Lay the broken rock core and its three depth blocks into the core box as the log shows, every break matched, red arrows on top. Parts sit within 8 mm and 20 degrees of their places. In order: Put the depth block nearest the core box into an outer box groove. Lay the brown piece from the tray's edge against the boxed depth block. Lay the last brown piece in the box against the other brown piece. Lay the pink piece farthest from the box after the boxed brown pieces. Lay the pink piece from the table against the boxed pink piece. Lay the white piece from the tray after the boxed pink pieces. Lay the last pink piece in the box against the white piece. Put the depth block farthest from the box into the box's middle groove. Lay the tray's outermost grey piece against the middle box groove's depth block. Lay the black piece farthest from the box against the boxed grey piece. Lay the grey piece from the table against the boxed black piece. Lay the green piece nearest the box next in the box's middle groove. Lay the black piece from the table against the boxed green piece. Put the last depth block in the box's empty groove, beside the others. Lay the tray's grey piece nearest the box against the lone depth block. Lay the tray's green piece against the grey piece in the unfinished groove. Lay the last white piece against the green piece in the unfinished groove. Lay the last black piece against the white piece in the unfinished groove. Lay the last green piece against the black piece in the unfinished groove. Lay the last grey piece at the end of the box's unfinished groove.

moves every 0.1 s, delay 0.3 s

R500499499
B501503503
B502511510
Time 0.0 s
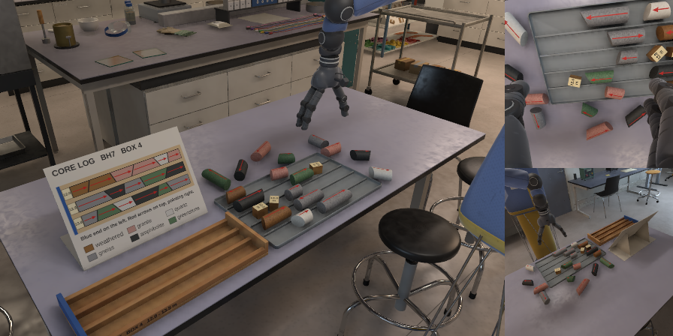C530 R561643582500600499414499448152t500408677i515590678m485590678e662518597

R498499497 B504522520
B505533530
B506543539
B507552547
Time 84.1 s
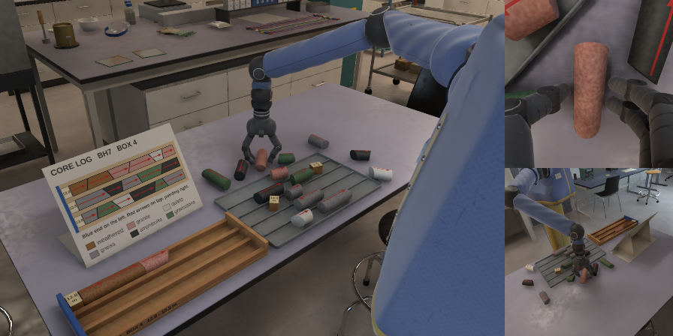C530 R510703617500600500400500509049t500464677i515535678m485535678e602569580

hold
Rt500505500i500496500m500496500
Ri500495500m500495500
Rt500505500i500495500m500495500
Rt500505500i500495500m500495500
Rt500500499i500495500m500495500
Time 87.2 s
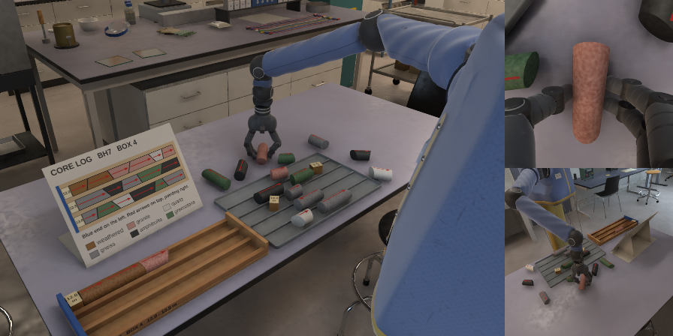C530 R511705631500600500400500509036t500470676i515529678m485529678e597571579

hold
Ri500502500m500502500
R501497499i500502500
R501490499t500499500m500501500
R500482499
R500476498499500499500m500501500
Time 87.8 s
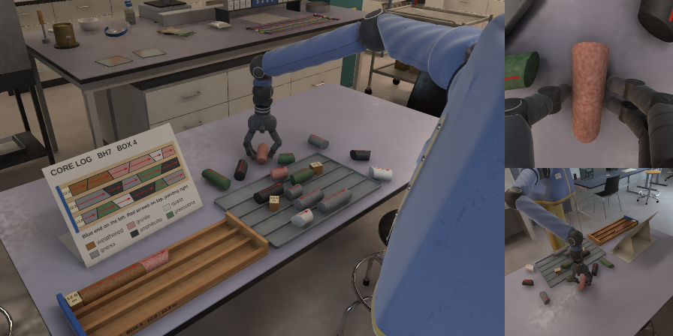C530 R511704631500600500400499509046t500465676i515533678m485533678e597571579

R501475498e495491499
R500477499e495490499
R501482499
R500489499
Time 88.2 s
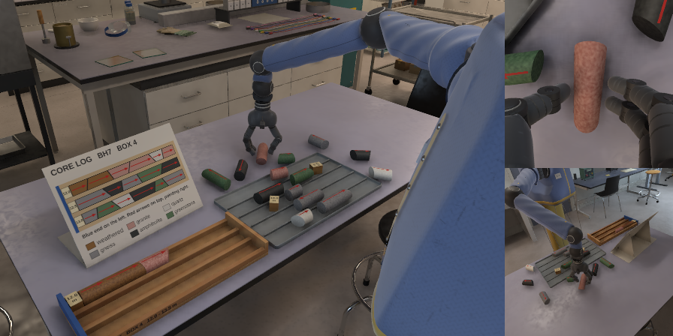C530 R511699631500600500400500509047t500464676i515534678m485534678e598569579

hold
hold
hold
R511498497t500503500i500497500m500497500
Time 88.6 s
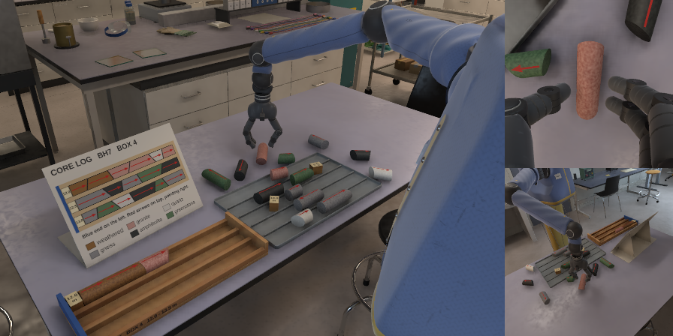C530 R511692631500600500400500509048t500464676i515534678m485534678e599565580

R521499496t500504499i500496499m500496499
R527501496t500502500i500497500m500497500
R525502496t500505499i500496499m500496499
R518506496t500500501i500500501m500500501
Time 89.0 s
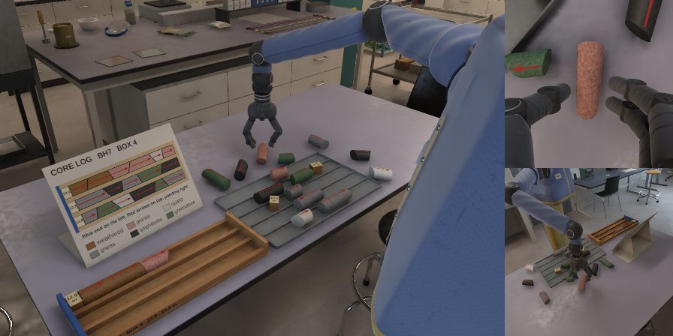C530 R512692631501600500400501509047t500465676i515534678m485534678e600565580

R510508497500500501500i500501500m500501500
R503506498
Rt500499500
hold
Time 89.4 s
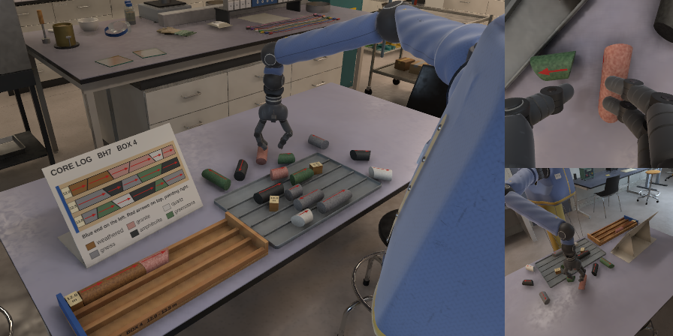C530 R522694629500600500400500509039t500469676i515530678m485530678e610565581

hold
hold
hold
R501499499
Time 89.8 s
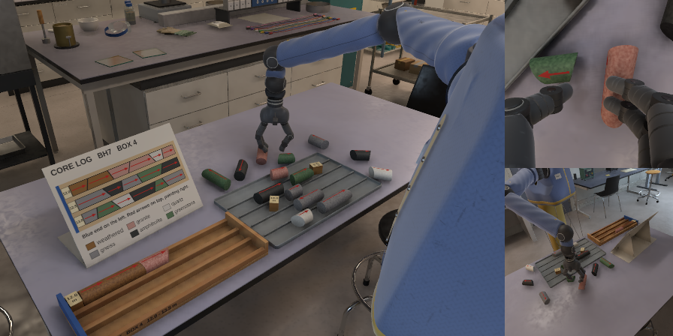C530 R522696629500600500400500509042t500467677i515532678m485532678e611566581

R500500499
R500500499
R500500498
R501500498
R501500498
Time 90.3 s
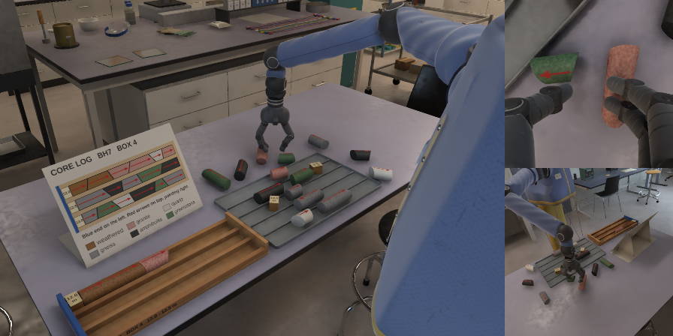C530 R523696629500600500400500509042t500467677i515532678m485532678e611566581

R501500499
R500501499
R500501499
R501498499
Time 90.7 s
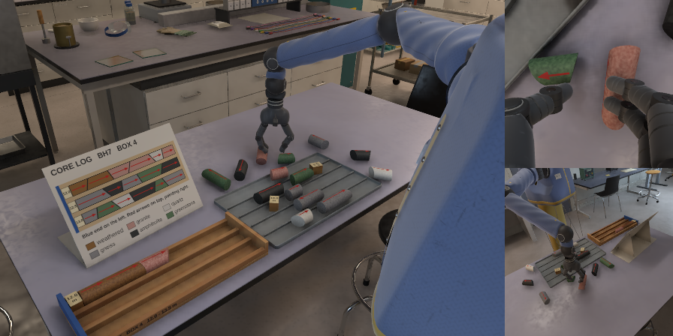C530 R522697629500600500400500509042t500467677i515532678m485532678e611567581

Ri500501501
hold
R500498498
hold
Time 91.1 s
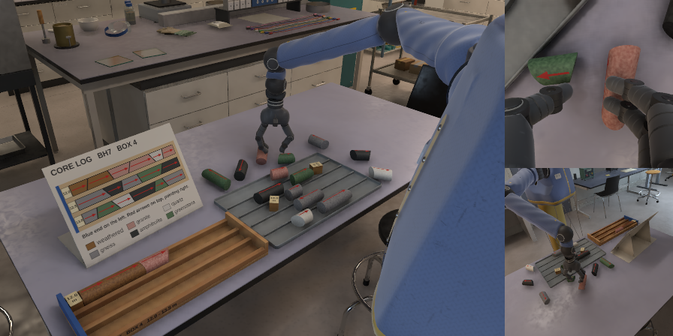C530 R523697629499600500400499509042t500467677i515531678m485531678e611567581

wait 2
R499498499
R497498499
R496499499
R496499499i500502500
R496499499
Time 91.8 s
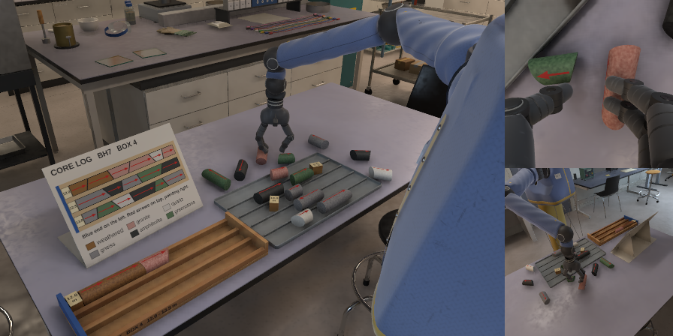C530 R522697629499600500400499509041t500467677i515531678m485531678e611567580

R495499499i500504501m500502501
R494499499i500504501
R494500499
R494500499501500499500i500505501m500503501
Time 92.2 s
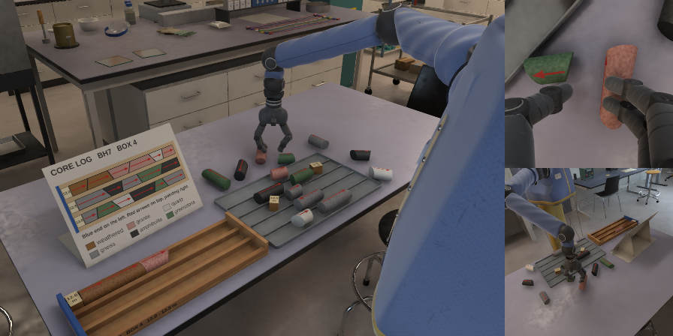C530 R521697630499600500400499509040t500467677i515529677m485530677e609567580

R494500499
R493499499
R493499499
R493500499
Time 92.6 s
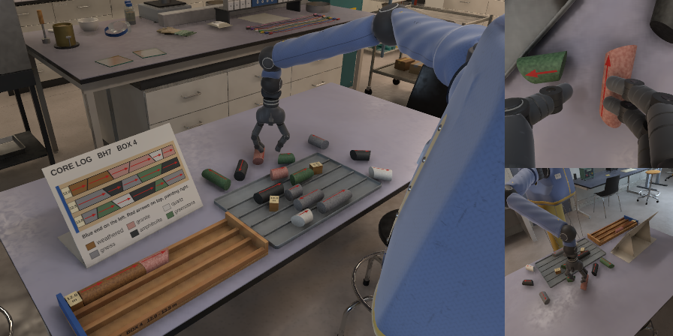C530 R518697630499600500400499509041t500467677i515531678m485531678e607567580

R493501499i500505502m500503501
R493501499
R494501499
R494501499
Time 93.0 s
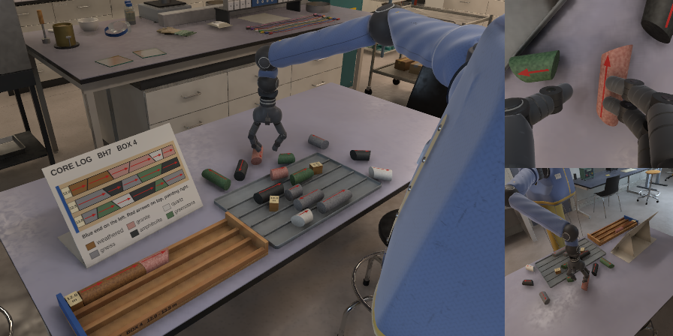C530 R515696630499600500400499509041t500467677i515531677m485531678e604567580

R494501499m500502501
R494501499
R494501499
R494501499
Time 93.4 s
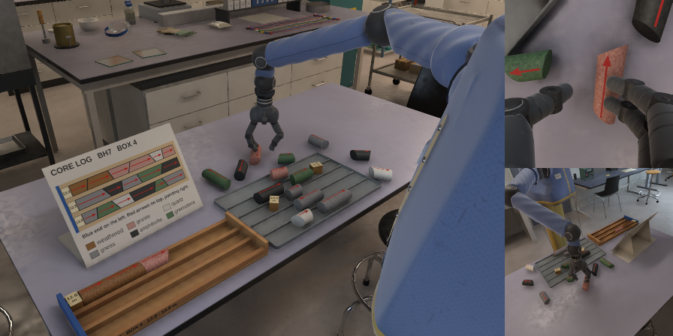C530 R512696630499600500400499509042t500467677i515532678m485532678e601567580

R495501499i500501500
R497500499i500499500m500498500
R497500499i500498500m500498500
R496500499i500497499m500498500
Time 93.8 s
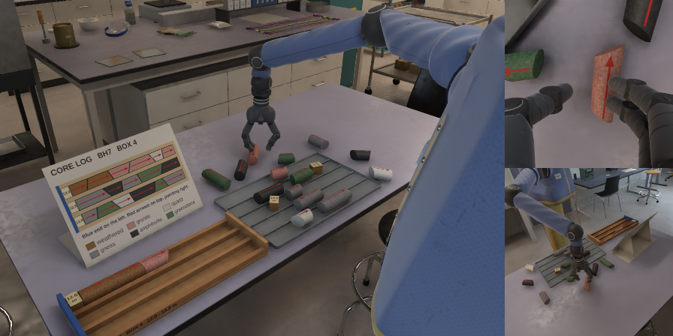C530 R509696631499600500400499509045t500467677i515535679m485535679e598568579

R496500498
R496499498m500498499
R497499499
hold
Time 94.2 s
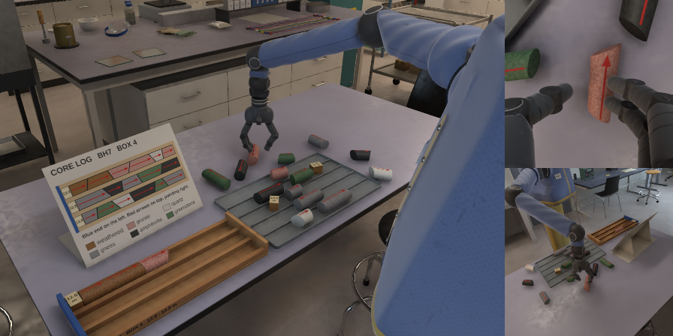C530 R507696631500600500400500509043t500467677i515533679m485532679e596568579

Rm500501500
Rm500501500
hold
hold
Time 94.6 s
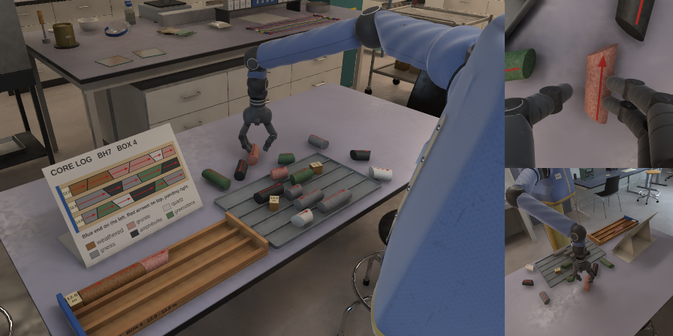C530 R506697631500600500400500509042t500467677i515532678m485531678e594569579

R501497498
hold
R500496499
R498494499
R492487499
R488484499499500500500
R491488499
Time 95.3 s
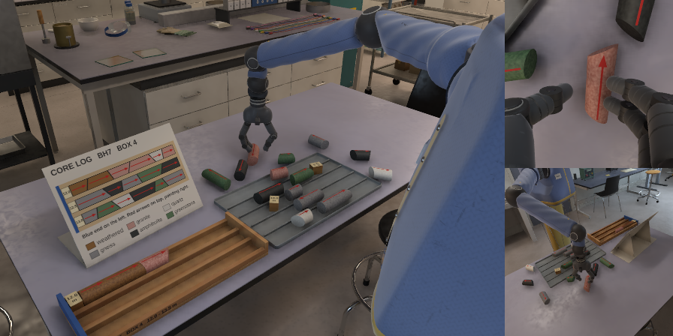C530 R506696631500600500400500509042t500467677i515532678m485532678e594568579

hold
hold
hold
hold
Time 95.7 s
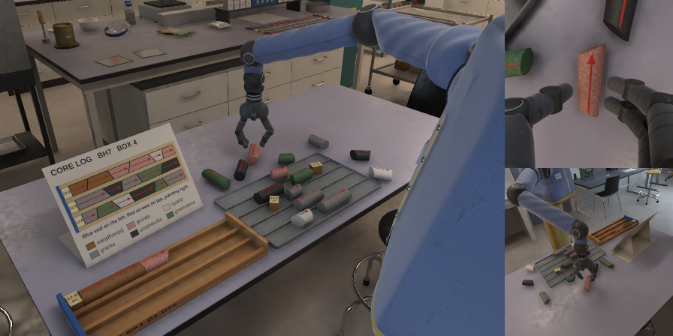C530 R503692631500600499400500509042t500467677i515532678m485532678e591567578

hold
R499497498
hold
R500498498
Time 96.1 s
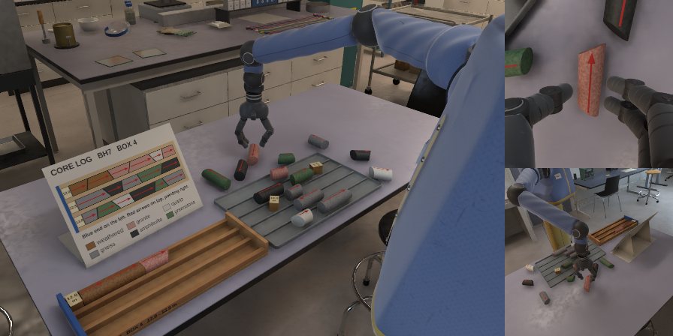C530 R503692631500600499400500509042t500467677i515532678m485532678e591567578

hold
hold
R501506499t500496500i500503500m500503500
R501515499501500500500
R500522498t500497500m500503500
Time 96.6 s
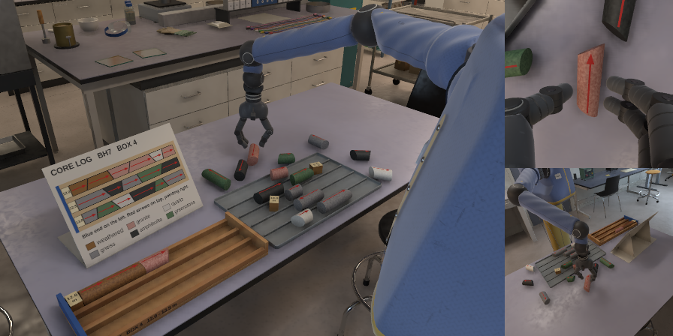C530 R502692631500600499400500509042t500467677i515532678m485532678e591567578

R500522499
R501517499
R501512499
R501504498
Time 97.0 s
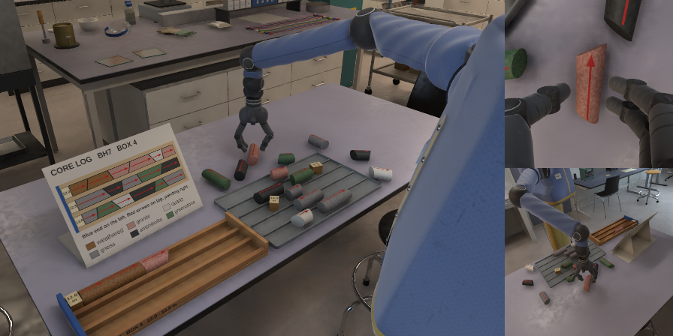C530 R502698631500600500400500509048t500464677i515535678m485534678e589570578

R501500498
hold
hold
Rt500505500i500495500m500495500
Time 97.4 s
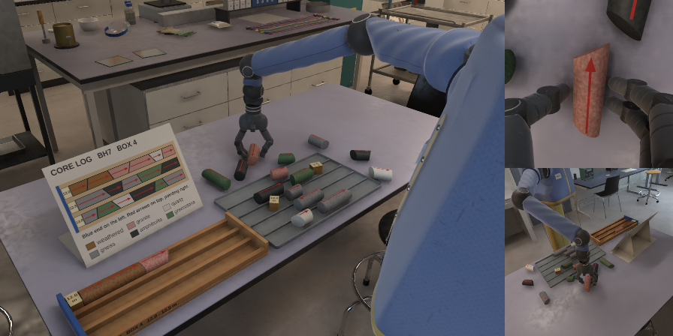C530 R502704631500600500400500509049t500464677i515535678m485535678e588574577

hold
Rt500505500i500495500
Rt500505500i500495500m500495500
Rt500501500i500499500m500499500
Rt500511497i500492498m500492498
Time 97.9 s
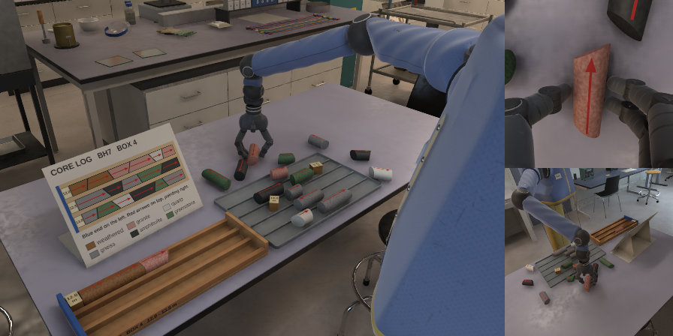C530 R502704631500600500400500509043t500467677i515532678m485532678e588574577

Rt500522492i500483495m500484495
Rt500530488i500477492m500477492
Rt500528488i500477492
Rt500529488i500476492m500476492
R500493498
R500484498t500528489e497494499
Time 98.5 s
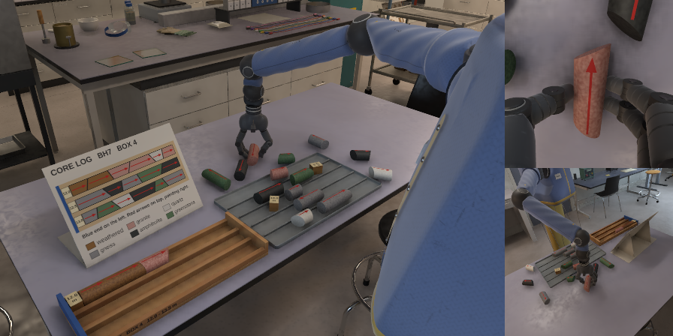C530 R502704631500600500400500509036t500471676i515529678m485530678e588574577

R500472498501499500500e499486501
R501461498500497500500
R501457490500493500500
R500461478500488500500
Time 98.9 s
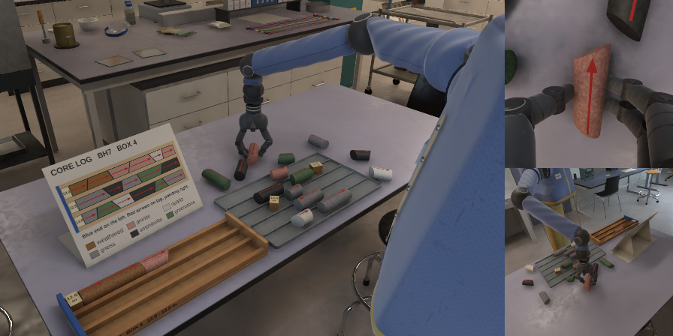C530 R502702631500600500400500509036t500471676i515529678m485529678e589572578

R499471466500484500500
R499482460500482499500
R499491456499481499500
R498495455499481500500
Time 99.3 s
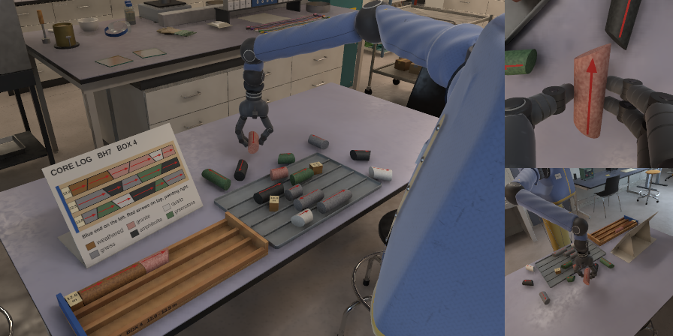C530 R502687627499600501400499498036t500471676i515529678m485529678e595563579

R499497454499481500500e505496500
R499497454499481500500e502495500
R499497454499481500500e501496500
R498497455500481500500
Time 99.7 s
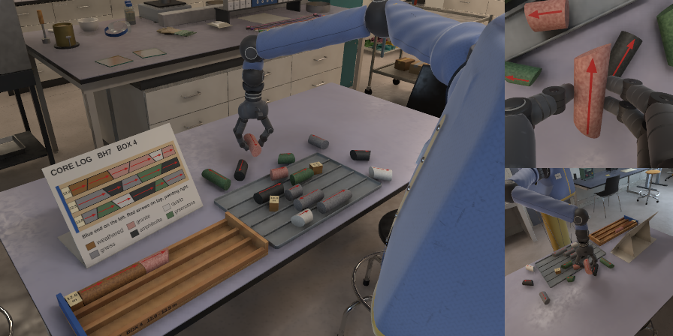C530 R502683610500600501404500472036t500471676i515529678m485529678e601561580

R499498455500481500500
R499498454499481499500
R499497455499481499500
R498497455499481500500
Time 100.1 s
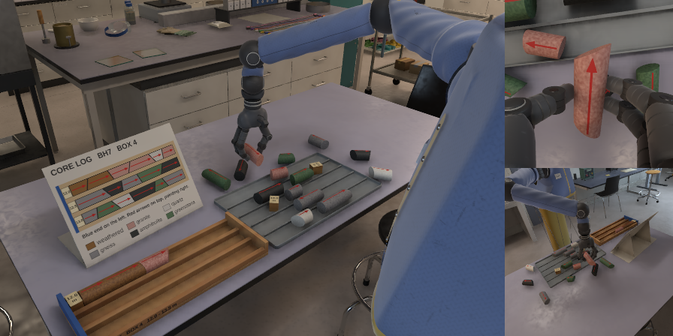C530 R501683591499600501415500447036t500471676i515529678m485529678e603558580

R498497455499481500500e492497499
R496497454499481500500e487498498
R492497455500481500500e484499498
R490497456500481500500e480499497
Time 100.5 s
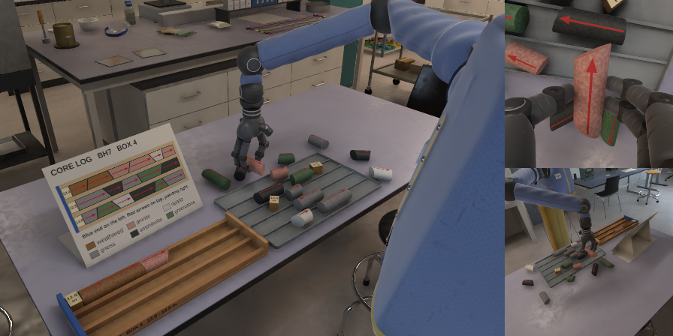C530 R500683573500600501433500426036t500471676i515529678m485529678e602558580

R487497458499481500500e474498495
R483497458499481500500
R481497459500482500500
R478497461500481500500
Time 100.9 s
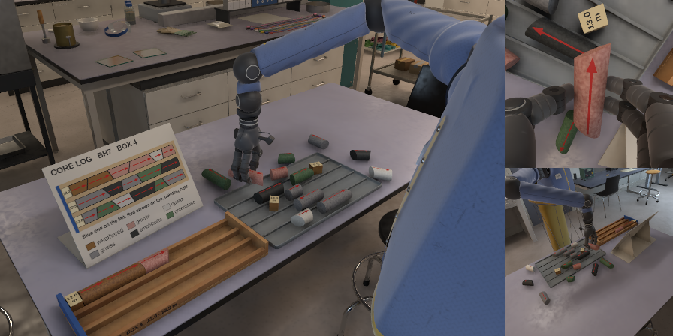C530 R498683554499600501456500410036t500471676i515529678m485529678e595557579

R477497462499481500500e464498490
R476498462499481500500
R475497463500482500500
R475497463500481500500
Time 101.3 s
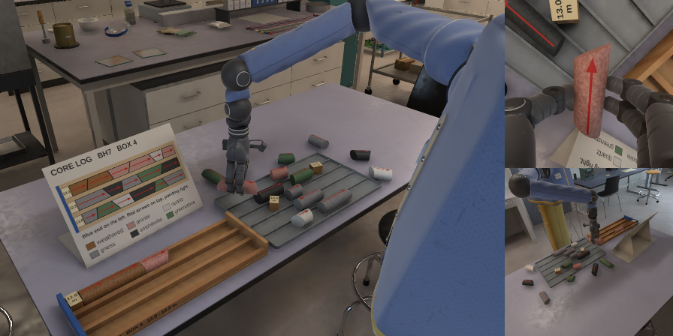C530 R489683538499600501483500402036t500471676i515529678m485529678e582556576

R474497463500481500500e461498484
R475497463500481500500e462499483
R475497463500481500500e464499483
R475497463500481501500e465498482
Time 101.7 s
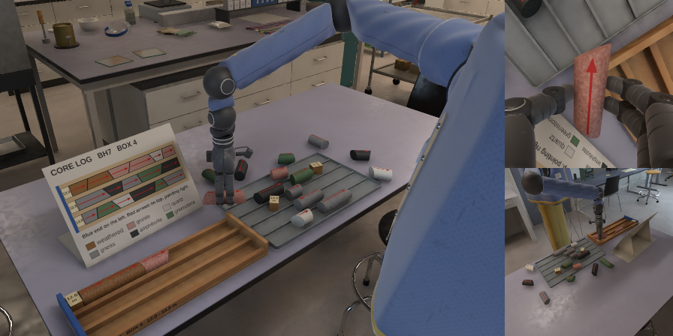C530 R479683522500600500510500401036t500471676i515529678m485529678e566555571

R475498463500481501500
R475499463500481500500
R475502464500483500500
R477506467500485500500
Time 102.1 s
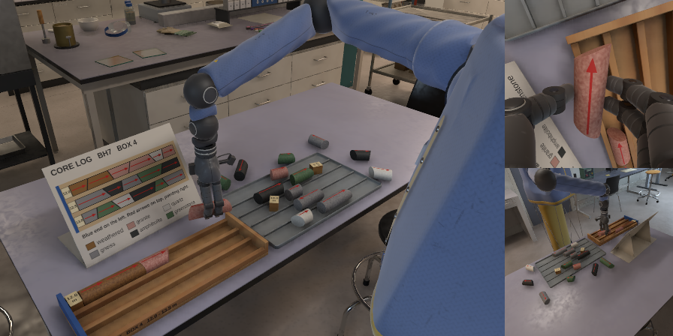C530 R468683507500600500537500407036t500471676i515529678m485529678e550554564

R483510474500488500500e474506482
R489511484500493501500
R495508492500497501500
hold
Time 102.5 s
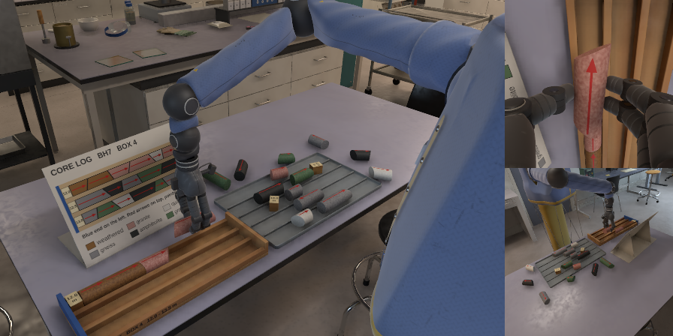C530 R458685493500600500559500420036t500471676i515529678m485529678e535555554

hold
R501497499
hold
hold
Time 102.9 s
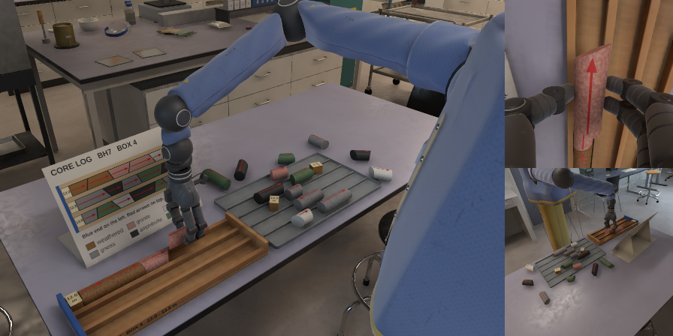C530 R455689488500600500565500424036t500471676i515529678m485529678e530557551

hold
R501498499
hold
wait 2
R499505501
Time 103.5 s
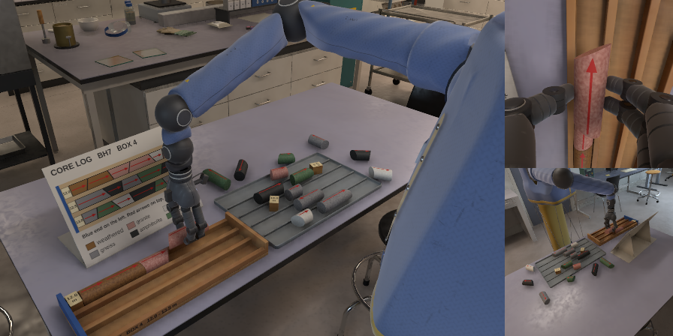C530 R455689488500600500565500424036t500471676i515529678m485529678e531557551

R499512502
R499516500
R497513498
R497510496
R497507496500500500500
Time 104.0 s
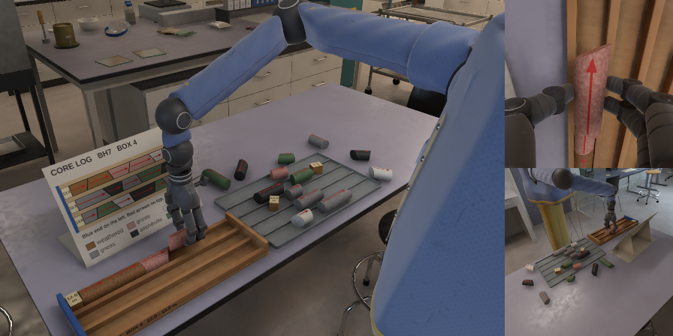C530 R455693489500600500565500424036t500471676i515529678m485529678e530559551

R499503497
hold
hold
hold
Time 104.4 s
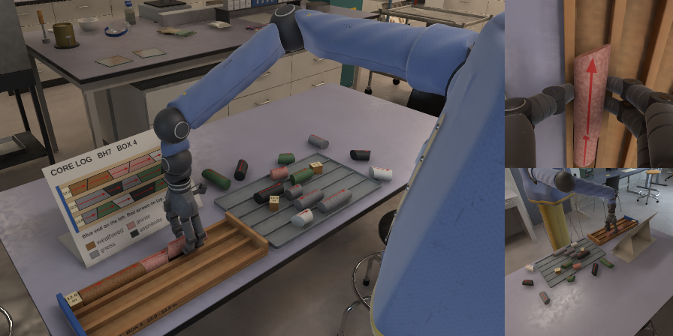C530 R453698488500600499565499424036t500471676i515529678m485529678e529563550

R500498499t500514496i500487497m500487497
Rt500499500i500499500m500499500
Rt500499500i500501500m500501500
Rt500498500i500503500m500503500
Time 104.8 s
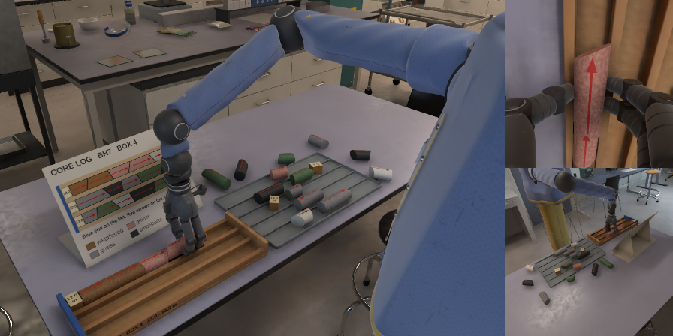C530 R453699488500600499565499424036t500471676i515529678m485529678e529563550

Rt500498500i500504500m500504500
Rt500497500
Rt500497500i500503500
Rt500497500
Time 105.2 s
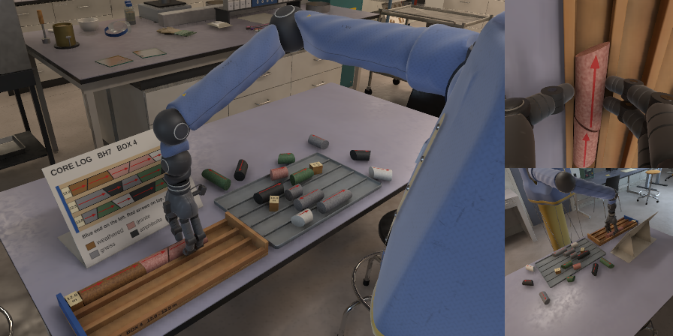C530 R453699488500600499565499424040t500469676i515531678m485531678e528563550

hold
R501498499
R501492498
R500482498
R506473501e508482507
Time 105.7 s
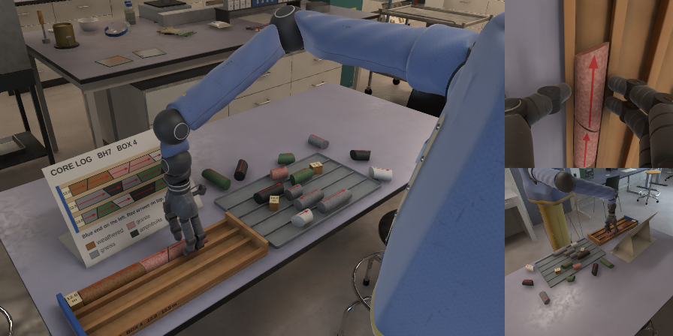C530 R453699488500600499565499424047t500464676i515535678m485534678e529563550

R516467505
R531470512
R546479518499500499500
R558490522e551494532
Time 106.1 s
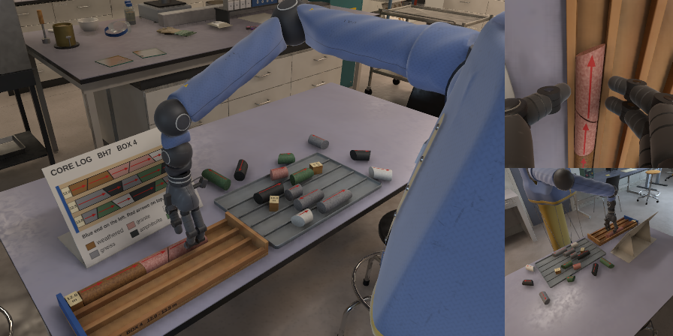C530 R455691489500600499565500424048t500464676i515535678m485534678e530559551

R562496524e553497530
R562499524499500498500e555501528
R562499524e557500526
R563501523499500498500e562502525
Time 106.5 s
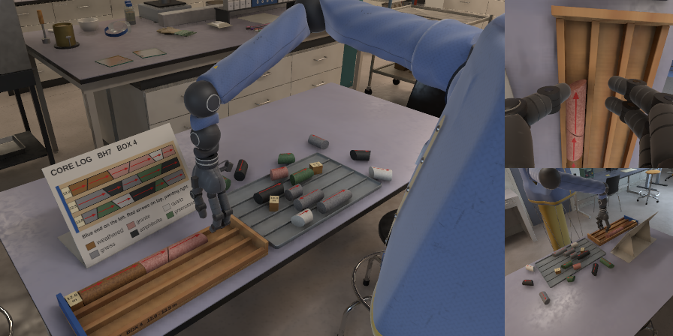C530 R474684497499600499565499424048t500464676i515535678m485534678e546553561

R562499524e564501522
R563500524499500498500e567505519
R562498524e570503516
R561500523e570505512
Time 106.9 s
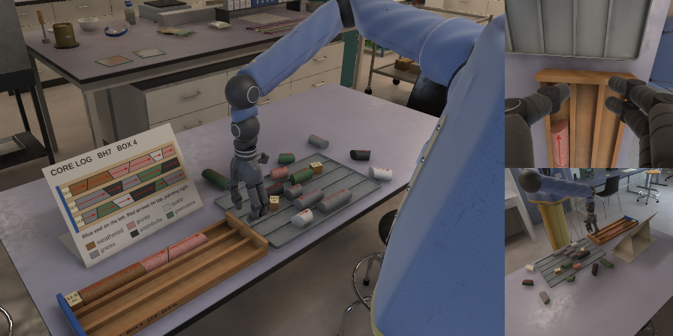C530 R500684508500600497565498424048t500464676i515535678m485534678e571552573

R558500522500500498500e569504509
R552504520499500498500
R542508515
R530512510
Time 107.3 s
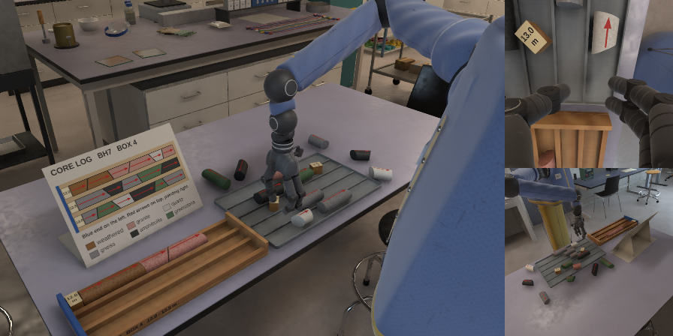C530 R526684518501600497565497424048t500464676i515535678m485534678e600554579

R518514506
R508511503
hold
hold
